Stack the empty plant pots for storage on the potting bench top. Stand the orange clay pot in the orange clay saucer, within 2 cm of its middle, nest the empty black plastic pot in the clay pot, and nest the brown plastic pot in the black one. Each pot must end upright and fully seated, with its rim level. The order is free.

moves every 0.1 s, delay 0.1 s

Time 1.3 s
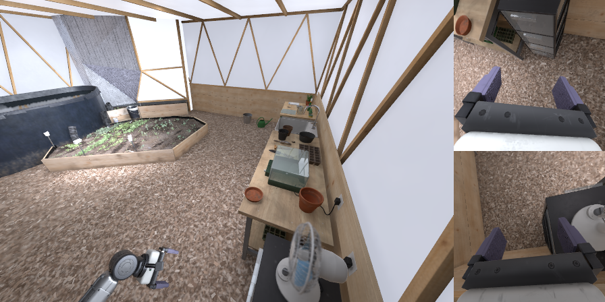C533 R554680261440575527543501590094e574662168 L443680313568571519481542411094e378652230 E524533

hold
R500497500 L500497500
R500490500e500491500 L500490500e500491500
R500482500e500482500 L500482500e500482500
R500477500e500478500 L500477500e500478500
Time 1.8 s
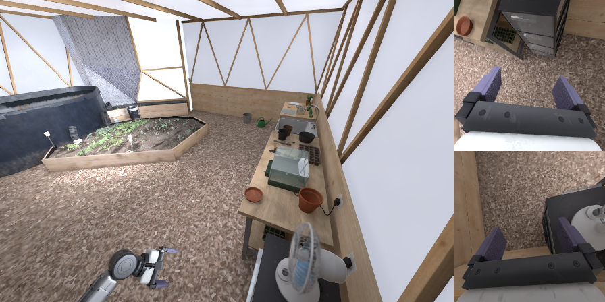C533 R554680261440575528543501590094e574662168 L443679313568571519481542411094e378652230 E524534

R500476500e501479501 L500476500e499479501
R500478500e501480501 L500478500e499479501
R500484501e499480500 L500484500e501481500
R500493500e498486499 L500493500e502487499
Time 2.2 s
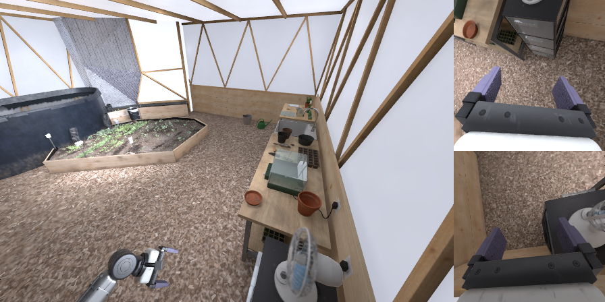C533 R554679261440575527543501590094e574662169 L443679313568571519481542411094e377651230 E524533

hold
hold
R500499500 L500499500
hold
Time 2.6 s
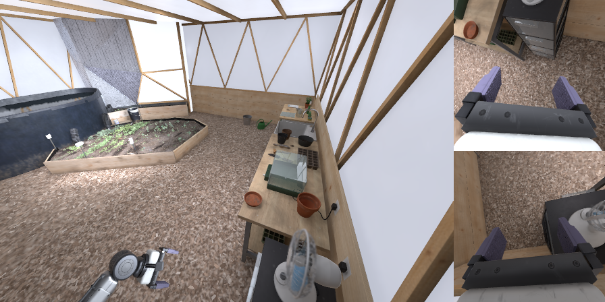C533 R554680261440575527543501590094e574662168 L443680313568571519481542411094e378652230 E524533

R501499501500500500460
R504495506500503501460
R509489513501507502460
R514483521502511502500
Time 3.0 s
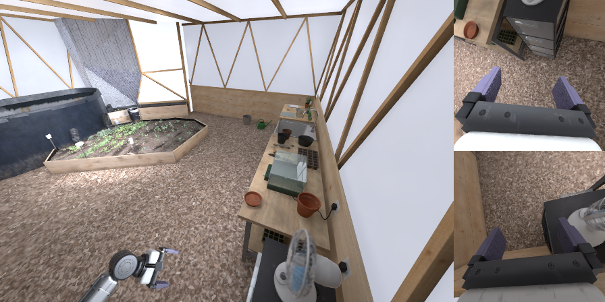C533 R556678263440574531547501588093e574663170 L443680313568571519481542411094e378652230 E524533

R518478526502514503500
R521475530502516504460
R522475532502517504461
R523474532503518504500
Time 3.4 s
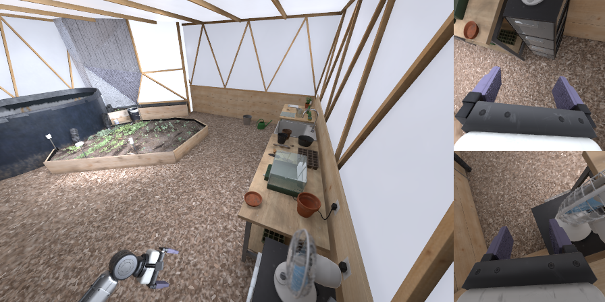C533 R565668276445570546566502575057e574663179 L443680313568571519481542411094e378652230 E524533

R523474532503518504500
R523474531503518503500
R523474531502518503500
R522475531502518504500
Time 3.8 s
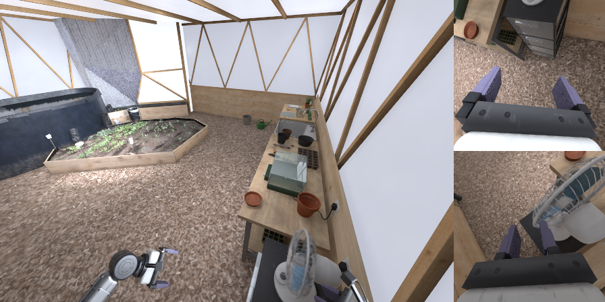C533 R575657289456565562584504555036e573662190 L443680313568571519481542411094e378652230 E524533

R523475531503518504500
R523475531503518504500
R523474531503518504500
R523474531502518503500
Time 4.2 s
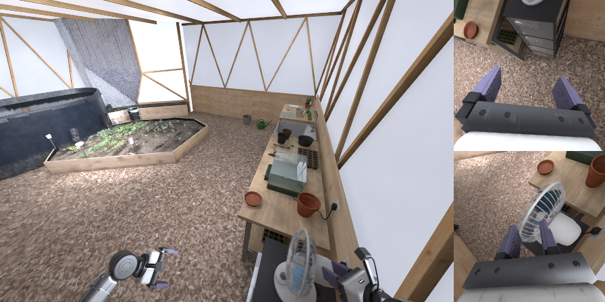C533 R585645303471560575595508530036e572659203 L443680313568571519481542411094e378652230 E524533

R524474530502517503500e493490535
R523475529503516503500e482490539
R520478526503515503500e475489540
R515483521502512503500e476489535
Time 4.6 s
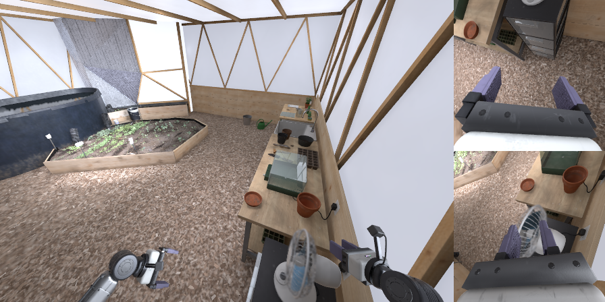C533 R595635316487556582599512507036e566654219 L443680313568571519481542411094e378652230 E524533

R511488514501508502500e481490526
R506494507500505500500e488494515
R502498502500502500500
hold
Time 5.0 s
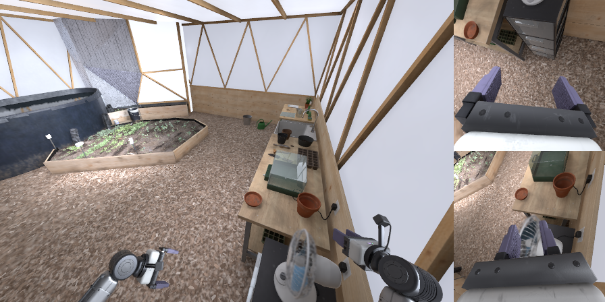C533 R598631320493555583599514499036e561652227 L443680313568571519481542411094e378652230 E524533

hold
E499501
E487517
E466546
E442577
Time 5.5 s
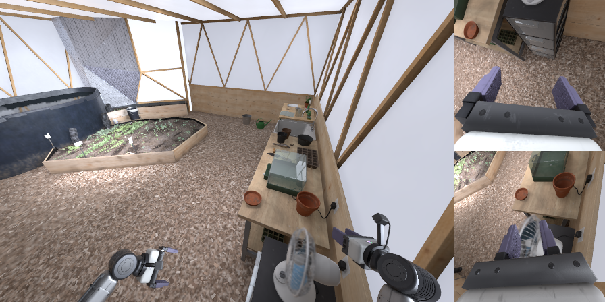C535 R596631323491555583599514502036e561651229 L441679312567571520483542411094e378651227 E522536

E426598
E426598
E442576
hold
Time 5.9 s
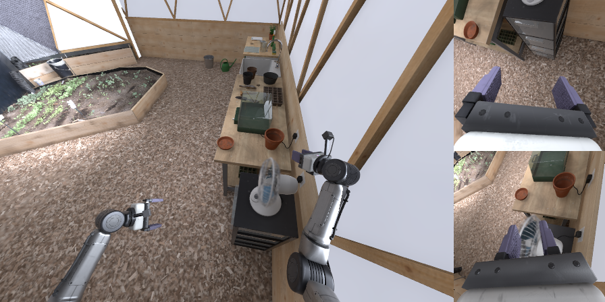C558 R564623352467555577594514530036e558643253 L419672297559571539510542410094e383643198 E506558

hold
hold
hold
hold
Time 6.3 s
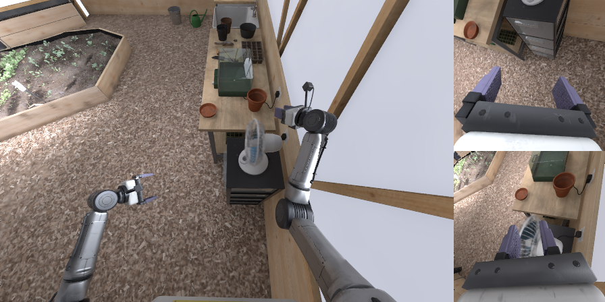C564 R554621359461555574591514538036e556642259 L414670292555571544517542411094e387642190 E501564

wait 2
B502500500
B508500498
B518500496
B529500495
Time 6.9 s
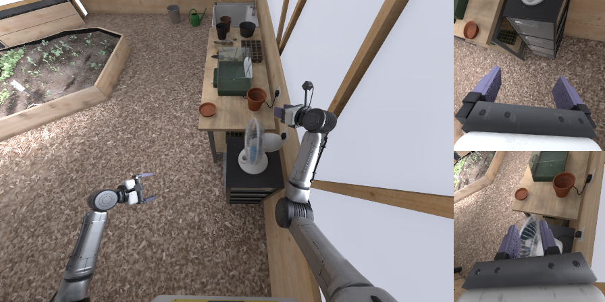C564 R554622359461555574591514538036e557642261 L414670292555571544517542411094e387642192 E501564

B538500493
B546501492
B553501490
B559501489
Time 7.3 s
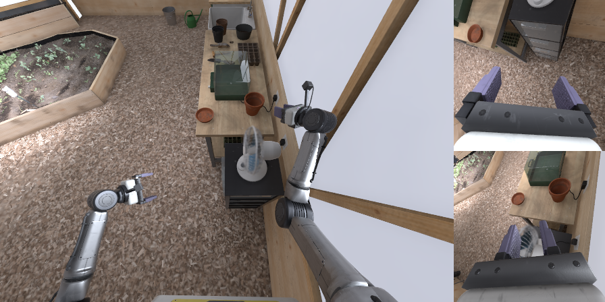C564 R554622359461555574591514538036e557642262 L414670292555571544517542411094e387642194 E501564

B564502488
B567503488
B568504488
B567504487
